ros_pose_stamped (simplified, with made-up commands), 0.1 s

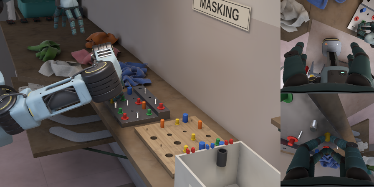R 528 -114 43, 36 26 -90, -57 82 0, 6, tips 19 -10 130, 19 12 131, -19 5 130, -19 -6 130. L 486 103 272, 0 0 -100, 0 -100 0, 112, tips 19 66 131, 19 -66 131, -19 -66 131, -19 66 131. Base. Camera -342 -1242 667, 61 68 -40, 75 -67 0
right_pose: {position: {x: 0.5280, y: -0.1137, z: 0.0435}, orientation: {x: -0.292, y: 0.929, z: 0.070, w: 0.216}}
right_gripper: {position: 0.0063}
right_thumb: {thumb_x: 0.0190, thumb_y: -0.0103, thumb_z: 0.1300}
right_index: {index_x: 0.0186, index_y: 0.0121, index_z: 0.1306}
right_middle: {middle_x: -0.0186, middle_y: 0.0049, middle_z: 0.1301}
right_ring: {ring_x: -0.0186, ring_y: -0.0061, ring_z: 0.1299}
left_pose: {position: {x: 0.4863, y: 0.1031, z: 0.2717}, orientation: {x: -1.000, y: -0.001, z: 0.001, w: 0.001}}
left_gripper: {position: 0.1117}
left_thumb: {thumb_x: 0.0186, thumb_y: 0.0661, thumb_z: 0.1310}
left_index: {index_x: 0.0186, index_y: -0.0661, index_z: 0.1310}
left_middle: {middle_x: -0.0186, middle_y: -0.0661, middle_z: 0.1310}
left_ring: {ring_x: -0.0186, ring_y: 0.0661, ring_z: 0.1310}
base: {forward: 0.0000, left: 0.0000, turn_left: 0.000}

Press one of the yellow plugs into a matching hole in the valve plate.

right_pose: {position: {x: 0.5278, y: -0.1146, z: 0.0499}, orientation: {x: -0.292, y: 0.929, z: 0.069, w: 0.215}}
right_gripper: {position: 0.0118}
right_thumb: {thumb_x: 0.0190, thumb_y: -0.0144, thumb_z: 0.1300}
right_index: {index_x: 0.0186, index_y: 0.0157, index_z: 0.1306}
right_middle: {middle_x: -0.0186, middle_y: 0.0089, middle_z: 0.1301}
right_ring: {ring_x: -0.0186, ring_y: -0.0101, ring_z: 0.1300}
left_pose: {position: {x: 0.4862, y: 0.1032, z: 0.2714}, orientation: {x: -1.000, y: -0.001, z: 0.001, w: 0.000}}
base: {forward: 0.0000, left: 0.0002, turn_left: 0.000}
